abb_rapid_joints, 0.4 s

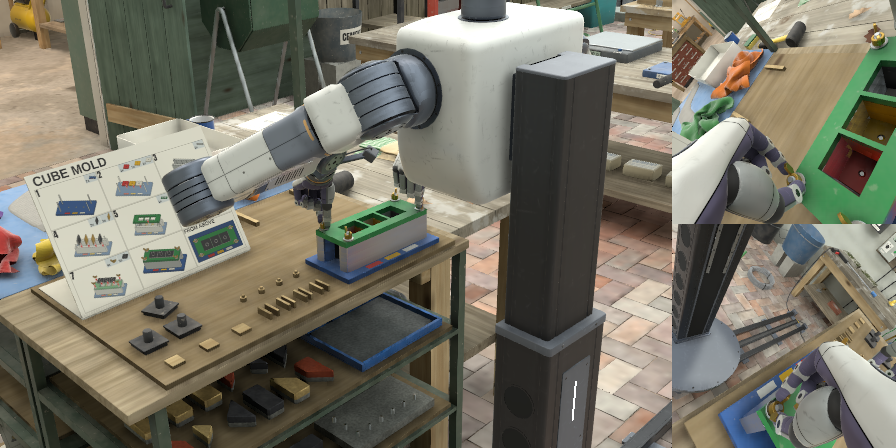R joints 32 53 -50 109 94 -82 -77, 370 -194 117, -1 -1 -100, -49 87 0, 3, tips 8 33 123, 16 58 124, 6 44 73, -10 40 65, -22 39 58. L joints 56 34 -88 118 25 -69 62, 450 24 117, 0 1 -100, -88 47 0, 3, tips 22 -35 123, 15 -62 125, 7 -44 72, -10 -40 65, -21 -39 58. Torso joints 817. Base. Camera -837 1093 861, 69 -59 -41, -67 -75 -4
T_ROB_R: MoveAbsJ [32.1,53.2,-49.8,109.5,93.8,-81.8,-77.2], vmax, fine, tool0;
T_ROB_R: g_MoveTo 2.6;
T_ROB_R: Set_thumb [8.0,33.2,123.3];
T_ROB_R: Set_index [15.9,58.1,124.4];
T_ROB_R: Set_middle [6.2,43.5,72.9];
T_ROB_R: Set_ring [-9.7,40.1,64.7];
T_ROB_R: Set_little [-21.5,39.2,58.2];
T_ROB_L: MoveAbsJ [56.1,34.2,-88.1,117.8,24.8,-68.7,62.4], vmax, fine, tool0;
T_ROB_L: g_MoveTo 3.0;
T_ROB_L: Set_thumb [22.4,-34.9,123.2];
T_ROB_L: Set_index [15.3,-61.9,125.0];
T_ROB_L: Set_middle [6.5,-43.9,72.4];
T_ROB_L: Set_ring [-9.6,-40.3,64.8];
T_ROB_L: Set_little [-21.4,-39.0,58.4];
Set_torso [816.9];
Set_base [0.0,0.0,0.0];

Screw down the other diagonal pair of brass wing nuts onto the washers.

T_ROB_R: MoveAbsJ [24.1,59.8,-45.4,116.7,87.9,-64.9,-55.8], vmax, fine, tool0;
T_ROB_R: g_MoveTo 0.0;
T_ROB_R: Set_thumb [16.3,49.3,119.1];
T_ROB_R: Set_index [17.9,45.5,119.7];
T_ROB_R: Set_middle [6.2,43.5,68.5];
T_ROB_R: Set_ring [-9.7,40.1,60.2];
T_ROB_R: Set_little [-21.0,40.5,54.3];
T_ROB_L: MoveAbsJ [64.1,38.3,-94.1,114.0,42.7,-47.6,34.1], vmax, fine, tool0;
T_ROB_L: g_MoveTo 0.0;
T_ROB_L: Set_thumb [17.8,-56.1,115.5];
T_ROB_L: Set_index [19.6,-38.6,116.3];
T_ROB_L: Set_middle [6.6,-44.0,68.0];
T_ROB_L: Set_ring [-9.6,-40.4,60.4];
T_ROB_L: Set_little [-20.3,-40.2,55.2];
